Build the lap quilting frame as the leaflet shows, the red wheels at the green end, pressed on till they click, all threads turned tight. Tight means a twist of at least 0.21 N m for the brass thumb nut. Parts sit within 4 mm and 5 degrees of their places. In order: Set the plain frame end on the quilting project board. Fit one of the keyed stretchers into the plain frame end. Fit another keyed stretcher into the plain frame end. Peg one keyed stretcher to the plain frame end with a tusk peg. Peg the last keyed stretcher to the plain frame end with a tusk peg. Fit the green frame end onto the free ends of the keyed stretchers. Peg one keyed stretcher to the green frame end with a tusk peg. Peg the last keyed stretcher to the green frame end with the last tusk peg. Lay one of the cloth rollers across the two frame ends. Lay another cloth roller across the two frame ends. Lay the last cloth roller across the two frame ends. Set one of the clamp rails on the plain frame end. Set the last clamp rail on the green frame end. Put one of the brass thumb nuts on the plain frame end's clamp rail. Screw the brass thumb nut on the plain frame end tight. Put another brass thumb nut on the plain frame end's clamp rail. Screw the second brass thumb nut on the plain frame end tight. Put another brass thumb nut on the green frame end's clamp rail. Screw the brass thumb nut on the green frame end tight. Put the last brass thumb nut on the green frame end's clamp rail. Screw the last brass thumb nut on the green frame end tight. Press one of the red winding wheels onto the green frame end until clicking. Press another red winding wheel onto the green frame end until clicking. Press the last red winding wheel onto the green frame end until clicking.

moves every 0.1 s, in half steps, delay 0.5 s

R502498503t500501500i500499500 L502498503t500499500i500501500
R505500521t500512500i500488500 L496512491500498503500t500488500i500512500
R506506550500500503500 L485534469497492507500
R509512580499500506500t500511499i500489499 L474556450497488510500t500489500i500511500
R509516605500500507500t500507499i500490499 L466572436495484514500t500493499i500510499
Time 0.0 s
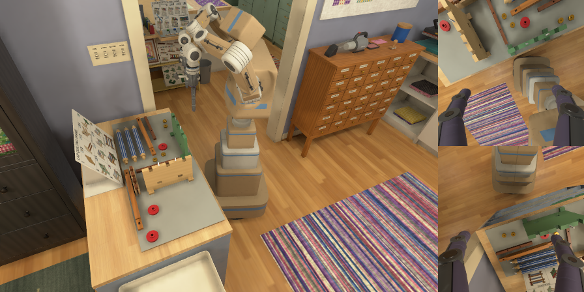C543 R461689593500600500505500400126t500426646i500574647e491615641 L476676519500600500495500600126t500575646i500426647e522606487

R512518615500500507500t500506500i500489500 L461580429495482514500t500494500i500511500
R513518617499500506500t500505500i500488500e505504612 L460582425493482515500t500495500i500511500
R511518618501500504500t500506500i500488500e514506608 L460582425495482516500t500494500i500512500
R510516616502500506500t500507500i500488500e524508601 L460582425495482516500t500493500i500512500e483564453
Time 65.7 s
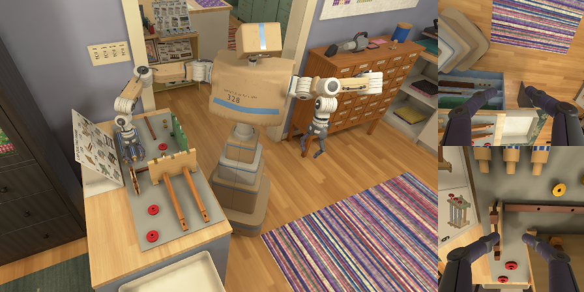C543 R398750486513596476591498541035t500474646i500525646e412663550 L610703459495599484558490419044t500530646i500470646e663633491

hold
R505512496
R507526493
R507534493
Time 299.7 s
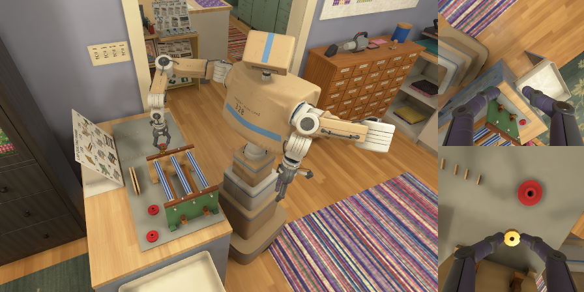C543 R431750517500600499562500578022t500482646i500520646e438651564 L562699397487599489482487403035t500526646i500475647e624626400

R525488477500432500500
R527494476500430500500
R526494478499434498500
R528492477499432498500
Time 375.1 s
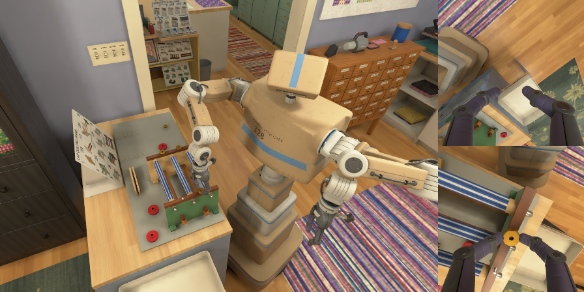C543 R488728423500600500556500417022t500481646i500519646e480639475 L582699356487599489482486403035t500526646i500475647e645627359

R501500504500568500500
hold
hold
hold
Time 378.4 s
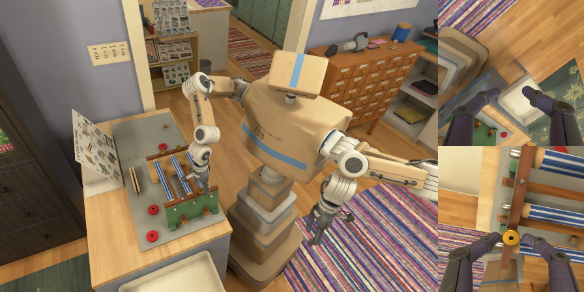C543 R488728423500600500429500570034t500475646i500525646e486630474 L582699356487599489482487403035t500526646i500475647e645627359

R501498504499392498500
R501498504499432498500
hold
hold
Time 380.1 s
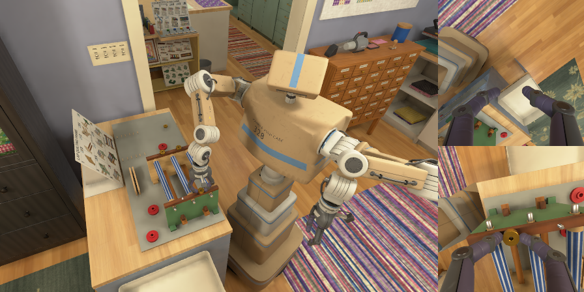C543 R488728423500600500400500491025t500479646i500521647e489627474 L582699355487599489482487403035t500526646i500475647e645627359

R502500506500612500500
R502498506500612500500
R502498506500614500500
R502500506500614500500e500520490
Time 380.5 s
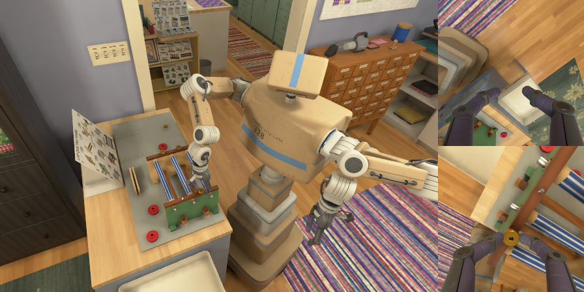C543 R488728423500600500433500574023t500481646i500520646e484633474 L582699355487599489482487403035t500526646i500475647e645627359

R502500506501612502500
R504500505501612502500e509504489
R502500506500616500500
R502498506500614500500e507502493
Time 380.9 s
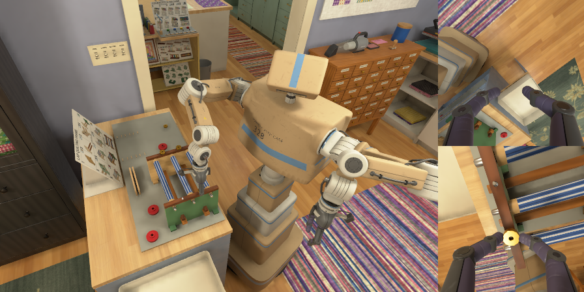C543 R488728423500600500509500600023t500480646i500519646e480639475 L582699355487599489482487403035t500526646i500475647e645627359

R502500506499616498500e507502493
R504498505500614500500
R502500503500612500500e506508491
R501500504500614500500e506506491
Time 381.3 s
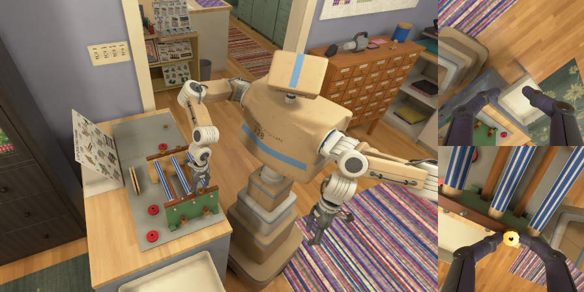C543 R488728423499600500579500562023t500480646i500519646e480639474 L582699356487599489482486403035t500526646i500475647e645626359

R501498504500616500500e507500493
R501500504499614498500e504506492
R502500503500612500500e503510493
R501500504500614500500e504508492
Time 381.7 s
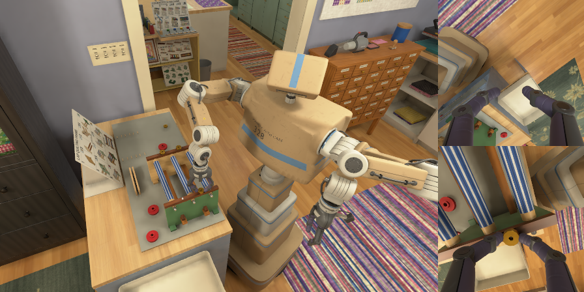C543 R488728423500600500600500495023t500480646i500519646e480639475 L582699356487599489482487403035t500526646i500475647e645627359

R501500504500614500500e504508492
R501498504500612500500e505504494
R501500504500614500500
R501500504498608501500e503508493
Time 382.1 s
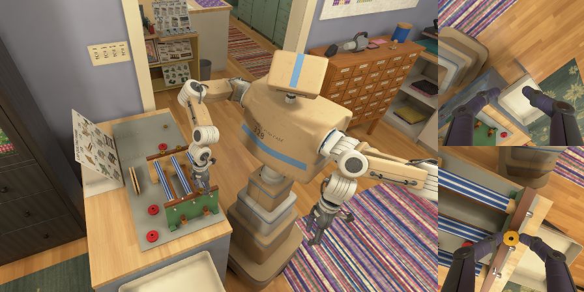C543 R488728423500600500556500417023t500480646i500519646e480639474 L582699356487599489482486403035t500526646i500475647e645627359

R502500506498570501500
R502498506500528500500
hold
hold
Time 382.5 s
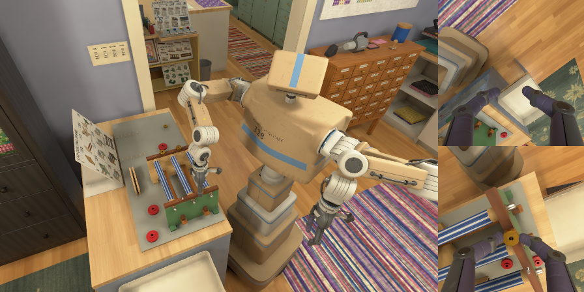C543 R488728423500600501488501401023t500480646i500519646e481639474 L582699356487599489482487403035t500526646i500475647e645627359

R501500504500498500500t500508497i500489496
R501500504500488500500t500503499i500496499
R501500504498450501500t500499500i500501500
R501498504498412501500t500497500i500503500e513488493
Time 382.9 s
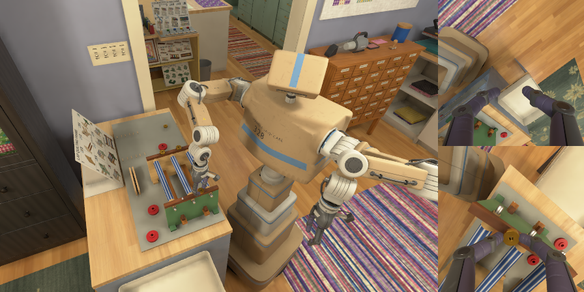C543 R488728423500600500448500414023t500481646i500519646e480640474 L582699356487599489482487403035t500526646i500475647e645626359

R502498506500390500500t500495500i500505500
R502498506500386500500e519482492
R502500503499384498500t500497500
R502500503500386500500
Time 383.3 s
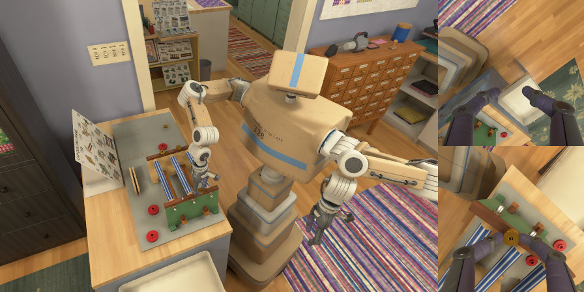C543 R488728423500600500462500407024t500480646i500520646e480639474 L582699356487599489482486403035t500526646i500475647e645626359

R501498504500384500500e522484489
R502498506500384500500
R502498506500384500500e513496491
R501500504500384500500e503510490
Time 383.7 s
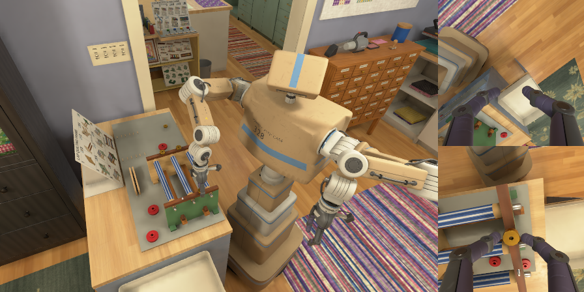C543 R488728423500600500540500409033t500475646i500524647e483634474 L582699356487599489482487403035t500526646i500475647e645627359

R501500504500384500500e499514491
R501500504500386500500
R501498504500384500500e503510490
R501498504500382500500
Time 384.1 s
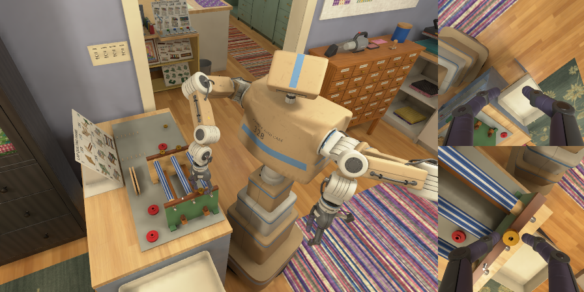C543 R488728423500600500591500459034t500474646i500525647e486630474 L582699356487599489482487403035t500526646i500475647e645627359

R501500504500386500500e501510492
R502498506500384500500e501512492
R502500506500386500500e500514493
R501500504500384500500
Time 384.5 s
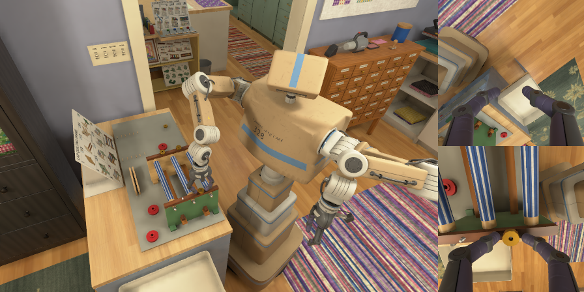C543 R488728423500600500586500550034t500474646i500525647e486630474 L582699356487599489482486403035t500526646i500475647e645627359

R502498503500386500500e504506492
R501498504500388500500e497514492
R501500504499384498500e497514492
R501500504500384500500e504508492
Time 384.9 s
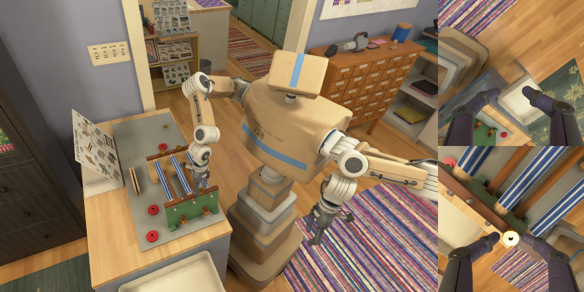C543 R488728423500600500531500595034t500474646i500525647e486630474 L582699356487599489482487403035t500526646i500475647e645627359

R502498506500384500500e504508492
R502498506500386500500e501510492
R501500504500384500500
R501500504500394500500
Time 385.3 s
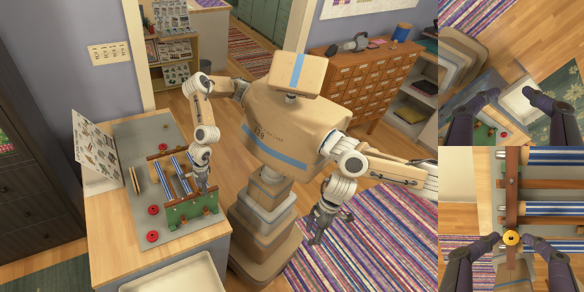C543 R488728423500600500452500588034t500474646i500525647e486630474 L582699355487599489482486403035t500526646i500475647e645627359

R501498504500430500500
R502498503499474498500
hold
R501500504500500500500
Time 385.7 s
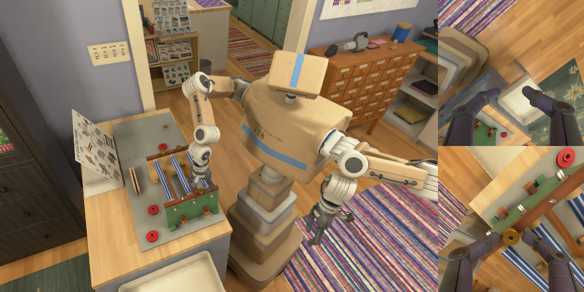C543 R488728423500600500401500513034t500474646i500525647e487629474 L582699356487599489482486403035t500526646i500475647e645626359

hold
Rt500506500i500495500
hold
Rt500506500i500495500
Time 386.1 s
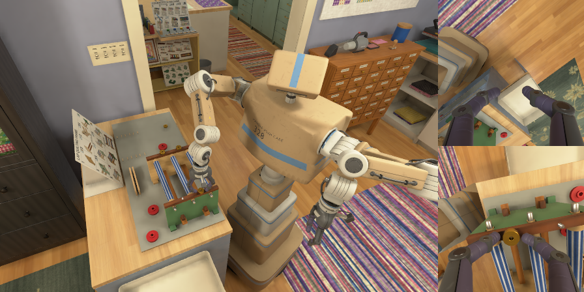C543 R488728423500600500402500481034t500474646i500525647e488628474 L582699355487599489482487403035t500526646i500475647e645626359

Rt500506500i500495500
Rt500502499i500499499
Rt500507497i500490497
Rt500513494i500481492
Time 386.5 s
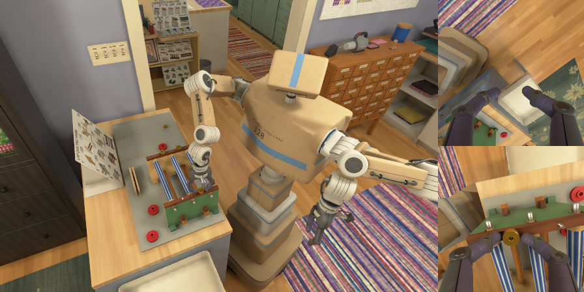C543 R488728423500600500402500481027t500478646i500522647e488628474 L582699356487599489482487403035t500526646i500475647e645626359

Rt500517493i500476490
R501498504500508500500
R501498504500546500500t500517493
R501498504500588500500
R502498506500608500500
R502498506500612500500
R502498506500614500500
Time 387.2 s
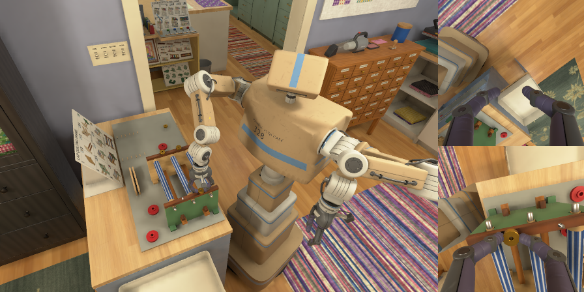C543 R488728423500600500401500483021t500481646i500519646e488628474 L582699356487599489482487403035t500526646i500475647e645626359

R502498506500614500500
R502498506500614500500
R502498506501614502500
R502498506501614502500
